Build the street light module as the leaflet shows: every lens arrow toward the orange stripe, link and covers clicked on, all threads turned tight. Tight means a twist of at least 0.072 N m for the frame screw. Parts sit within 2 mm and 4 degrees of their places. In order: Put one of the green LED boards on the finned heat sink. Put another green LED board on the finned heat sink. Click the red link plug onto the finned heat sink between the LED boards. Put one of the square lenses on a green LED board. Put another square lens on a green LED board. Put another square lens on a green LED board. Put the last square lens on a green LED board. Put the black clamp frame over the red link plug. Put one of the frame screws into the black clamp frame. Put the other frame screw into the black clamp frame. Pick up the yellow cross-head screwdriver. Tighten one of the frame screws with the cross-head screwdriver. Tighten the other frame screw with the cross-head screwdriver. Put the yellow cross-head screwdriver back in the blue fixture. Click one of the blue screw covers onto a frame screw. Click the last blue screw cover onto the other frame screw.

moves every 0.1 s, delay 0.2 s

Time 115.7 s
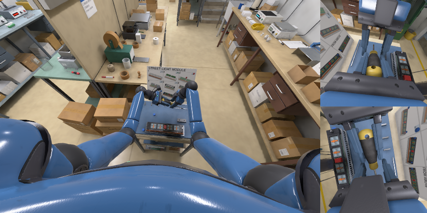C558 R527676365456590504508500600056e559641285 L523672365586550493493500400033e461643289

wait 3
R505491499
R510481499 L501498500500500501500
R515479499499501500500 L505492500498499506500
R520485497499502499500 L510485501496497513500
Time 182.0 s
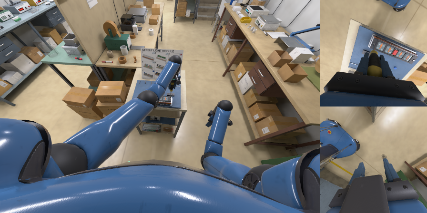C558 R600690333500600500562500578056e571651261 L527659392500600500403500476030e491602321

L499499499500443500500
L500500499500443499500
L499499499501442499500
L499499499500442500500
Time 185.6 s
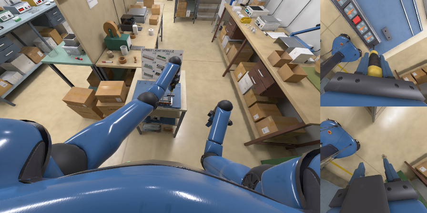C558 R600690333500600500562500578056e571651261 L527660392500600501576499565030e491604320

hold
L500500500
L500497500500496500500
L500496500500476500500
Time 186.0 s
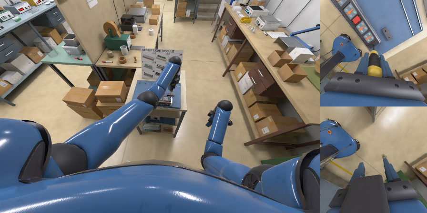C558 R600690333500600500562500578056e571651261 L527660392500600500576500565030e491604321

L500497500501454500500
L501499500501445500500
L501499500500443500500
L500499500500443499500
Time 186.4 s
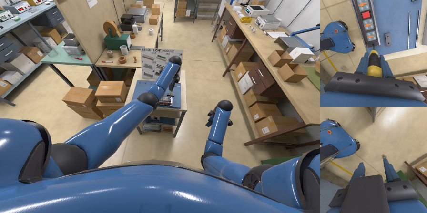C558 R600690333500600500562500578056e571651261 L527659391500600501538499593030e491605319

L500499501500443499500
L500500501500443500500
L500499501500442500500
L499499500500442500500
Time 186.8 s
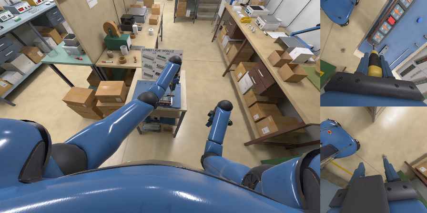C558 R600690333500600500562500578056e571651261 L528659392500600501453499588030e491604320

L499499500500443499500
L499499500500443499500
L499500500500443500500
L499500500500443500500
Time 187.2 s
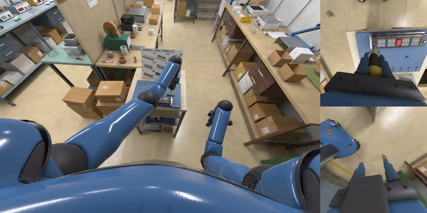C558 R600690333500600500562500578056e571651261 L527659392500600501402500520030e491603320

L499499500500443500500
L499499499500442500500
L499499499501443500500
L499500499501443499500
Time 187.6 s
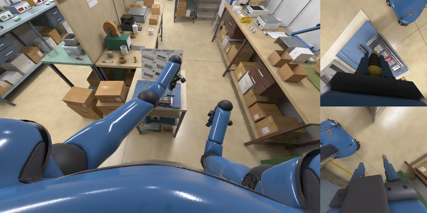C558 R600690333500600500562500578056e571651261 L527659392499600500422499437030e491602321

L500499499500442499500
L500499499500442500500
L500500499500443500500
L500500499500443500500
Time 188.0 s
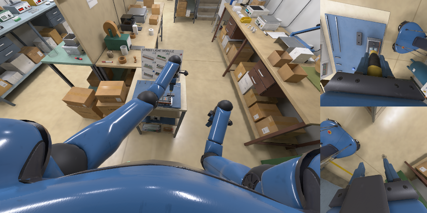C558 R600690333500600500562500578056e571651261 L527659392500600500500500400030e491603321

L500500499500447500500
L500503499501467500500
L499506499500493500500
L499505501500523500500
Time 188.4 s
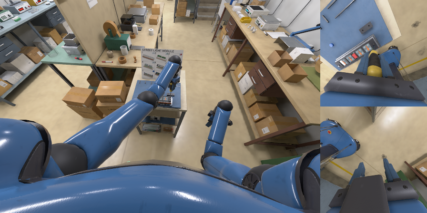C558 R600690333500600500562500578056e571651261 L527659392500600500572500430030e491603320

L499505501501546501500
L499504501501556501500
L499504502500558501500
L499504502500558501500
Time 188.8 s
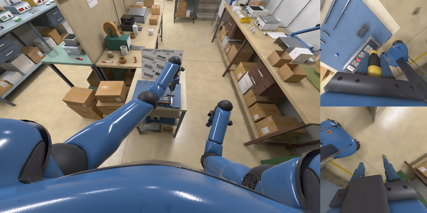C558 R600690333500600500562500578056e571651261 L527660392500600500536500407030e491603321

L500504502500558501500
L500504501501559500500
L500504501501559500500
L500504502500558501500
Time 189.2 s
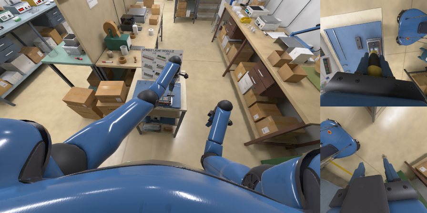C558 R600690333500600500562500578056e571651261 L527660392500600500451499413030e491602321

L500504502500558501500
L500504501501559500500
L500504501501559500500
L500504501501558500500
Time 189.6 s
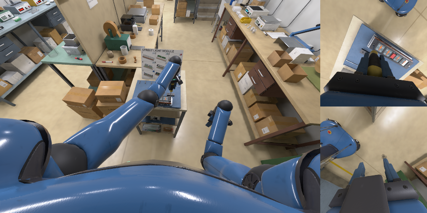C558 R600690333500600500562500578056e571651261 L527660392500600500402500482030e491602322

L500504501501558500500
L501504501501558501500
L501505500501559501500
L500505500501559500500
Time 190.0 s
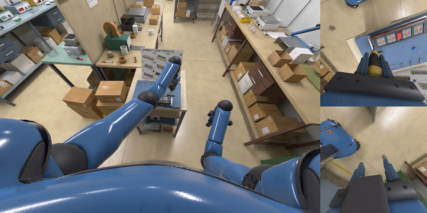C558 R600690333500600500562500578056e571651261 L528660392500600500423500564030e491603321

L500505500500559500500
L500505501500558500500
L500505500500558500500
L499505500500559500500
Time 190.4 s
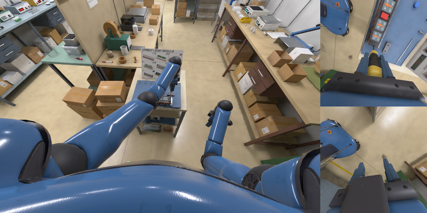C558 R600690333500600500562500578056e571651261 L528660392500600501501499600030e491603321

L499505500500555500500
L499505500500535500500
hold
hold
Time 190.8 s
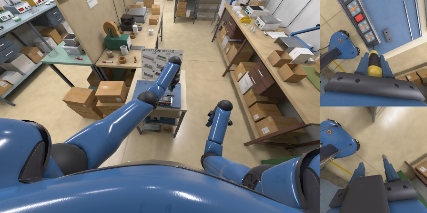C558 R600690333500600500562500578056e571651261 L527660392500600500572500569030e491604321

hold
L500505500500518500500
L500505500500535500500
L499505500500540500500
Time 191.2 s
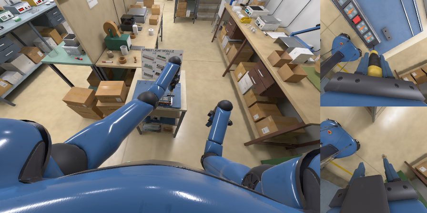C558 R600690333500600500562500578056e571651261 L527660392500600500578499563030e491604321

L499505500500538500500
L499505500500525500500
hold
hold
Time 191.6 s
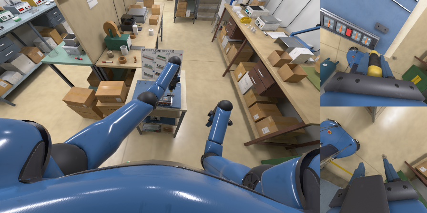C558 R600690333500600500562500578056e571651261 L527660392501600500599499515030e491604321

hold
L500505500500496501500
L500503500500490501500
L500497500500492500500
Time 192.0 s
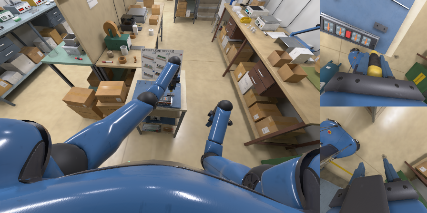C558 R600690333500600500562500578056e571651261 L527660392501600500599499513030e491604321

L499491500500496500500
L499489499500493499500
L500494496499486496500
L499498493498473493500
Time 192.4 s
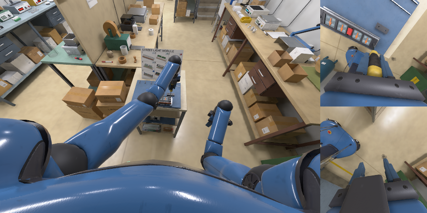C558 R600690333500600500562500578056e570651260 L527658391500600500597500524030e491604319

L498499491496461491500
L499499490494453490500
L499500489491449489500
L498500489488449488500
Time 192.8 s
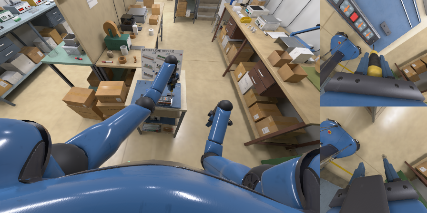C558 R600690333500600500562500578056e571651261 L527657388512599499574491566030e487611318

L499499489486449489500
L499498489483449489500
L499498488481450489500
L498499488478451489500
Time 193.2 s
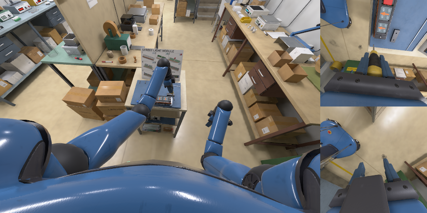C558 R600690333500600500562500578056e571651261 L527657383530595498504501600030e481620313

L498499489476452490500
L498498489474453490500
L499498489472455490500
L498498489469456490500
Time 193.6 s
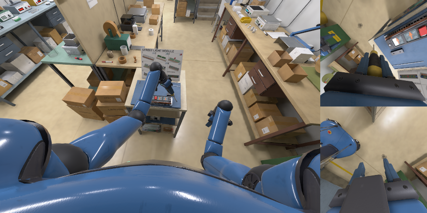C558 R600690333500600500562500578056e571651261 L526656378548588497439536570030e475627308

R499500501500500500497 L498498489467458490500
R493499506500498501500 L498498489466459491500
R484499512501496503500 L498498488464460491500
R470497523501492506500 L498498488461462491500
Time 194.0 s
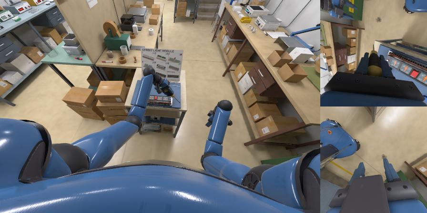C558 R599690333500600500562500578056e571651261 L525656374564577495423564496030e469633303

R457495532501489509500 L498498489460464491500
R448491536502487510500 L497504490459467491500
R444487535504486511500 L497513490459469491500
R442482531504485512500 L497527491463475493500
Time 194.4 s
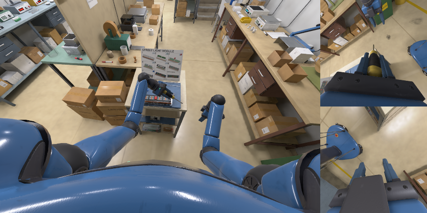C558 R584689345490599500551505586053e570649268 L524655369577563494456547424030e464638297

R441478527505485512500 L498538493471482495500
R441474523506486512500 L499534495483489497500
R442470519506486512500 L499524497493495499500
R446469514506487511500 L500512499498498500500
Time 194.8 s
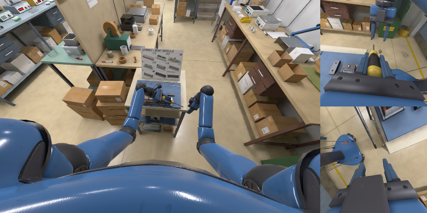C558 R558680357473596502529506596053e567645278 L524668365586551493489504401030e461642291

R453471509505489509500
R467478505504492506500
R481486502503495504500
R492494500
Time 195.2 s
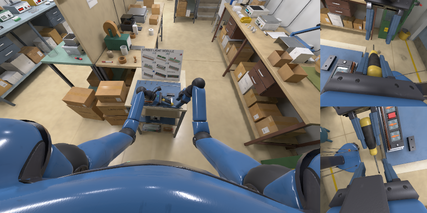C558 R536668363459591503511501599053e562641285 L524673365586550494493501400030e461643289

hold
R501499500
hold
hold
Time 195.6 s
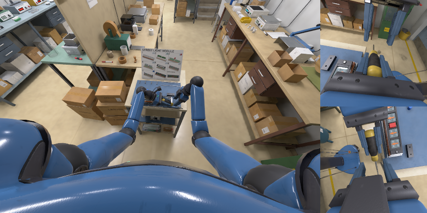C558 R532666363456590504508500600053e560640286 L524673365586550494493501400030e461643289

hold
B501500500
B504501500
R500500500 B507503500
B510504500
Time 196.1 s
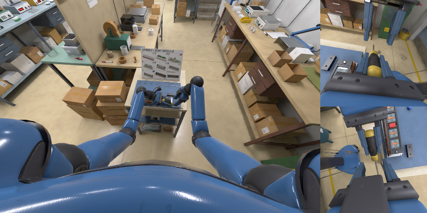C558 R533665363456590504508500600053e561640286 L524673365586550494493501400030e461643289

B514505500
B518506500
B520508500
B523509500
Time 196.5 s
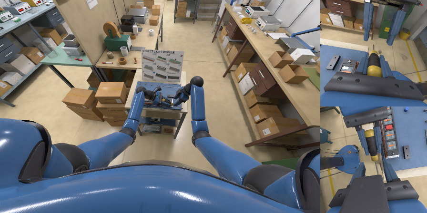C558 R533665363456590504508500600053e561641286 L523672365586550494493501400030e461643289

B526509500
B527510500
B529511500
B531511500
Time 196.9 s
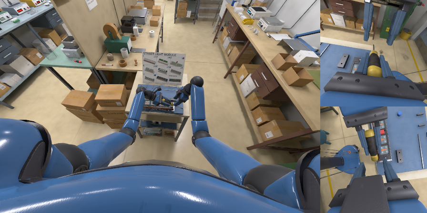C558 R533665363456590504508500600053e561640285 L524673365586550494493501400030e461643288

B533512500
B533512500
B533512500
B533512500
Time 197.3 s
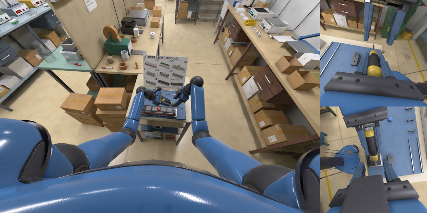C558 R533665363456590504508500600053e561640284 L523673365586550494493501400030e461643287

B533512500
B532512500
B530512500
B529511500
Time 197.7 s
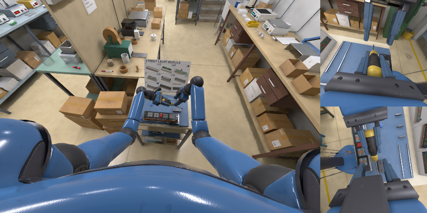C558 R533665363456590504508500600053e561640284 L524673365586550494492501400030e461643287

L499499499 B527510500
B525509500
B522508500
B519507500
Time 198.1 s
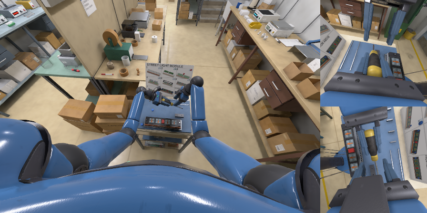C558 R533666363456590503508500600053e561640284 L523673365586550494492501400030e461643287

B516506500
B513505500
B510503500
B506502500
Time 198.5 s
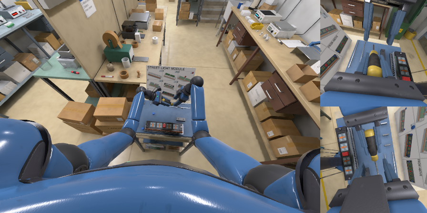C558 R533666363456590503508500600053e561640285 L523673365586550494492501400030e461643288

hold
hold
hold
hold
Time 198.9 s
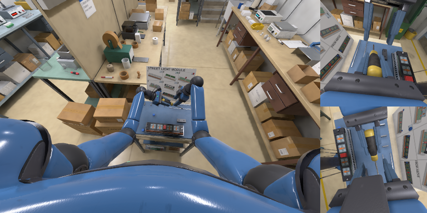C558 R533666363456590503508500600053e560640286 L523673364586550494492501400030e461643289

hold
hold
R496507503
R492513504
